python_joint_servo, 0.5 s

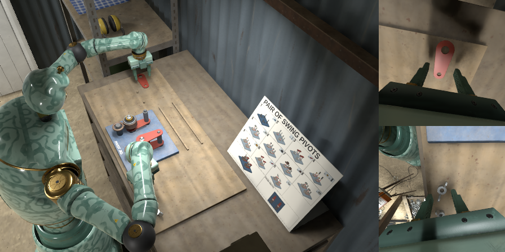R joints 115 65 -93 140 -117 111 -67, 360 -242 70, 0 0 -100, 96 26 0, 44. L joints 97 52 -75 80 128 -124 -21, 580 371 59, 0 0 -100, 100 -1 0, 60. Torso joints 229. Base. Camera 207 -960 1233, 28 59 -75, 90 -44 -1
right.servo_j([2.003, 1.132, -1.621, 2.438, -2.042, 1.943, -1.163])
right.gripper.move(0.044)
left.servo_j([1.695, 0.916, -1.307, 1.394, 2.233, -2.164, -0.362])
left.gripper.move(0.060)
torso.move(0.229)
base.move(0.000, 0.000, 0.000)

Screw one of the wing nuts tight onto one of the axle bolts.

left.servo_j([1.644, 0.919, -1.296, 1.405, 2.178, -2.111, -0.391])
